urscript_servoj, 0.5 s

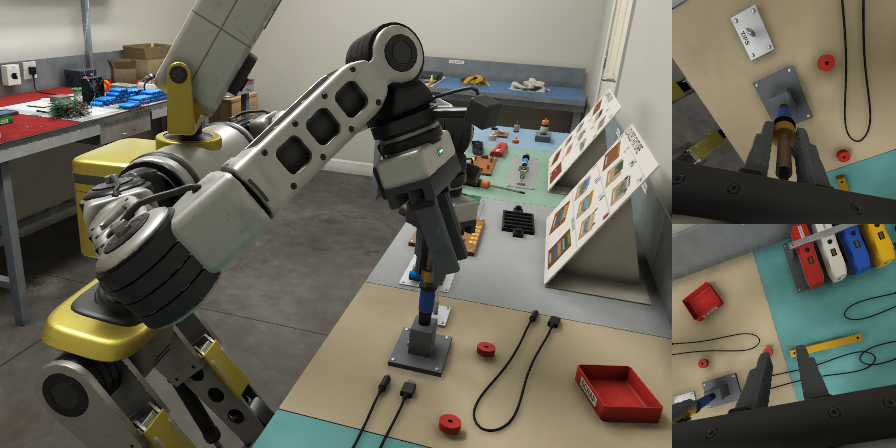R joints 106 56 -65 100 -96 111 51, 469 -304 269, 42 -8 -91, -19 -98 -1, 28. L joints 112 0 -97 72 -67 91 117, 442 -60 142, 0 0 -100, 73 -69 0, 24. Torso joints 276. Base. Camera 465 -912 517, -18 92 -35, 98 21 5
servoj([1.8448, 0.9735, -1.1352, 1.7380, -1.6695, 1.9379, 0.8977]) # right
rq_move(190) # right
servoj([1.9537, 0.0068, -1.6921, 1.2485, -1.1692, 1.5860, 2.0337]) # left
rq_move(200) # left
set_torso([0.276])
set_base([0.000, 0.000, 0.0000])

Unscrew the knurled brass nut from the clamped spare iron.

servoj([1.8448, 0.9730, -1.1354, 1.7369, -1.6697, 1.9379, 0.8972]) # right
servoj([2.0114, -0.0011, -1.7769, 1.2523, -1.0877, 1.5274, 2.8591]) # left
rq_move(255) # left
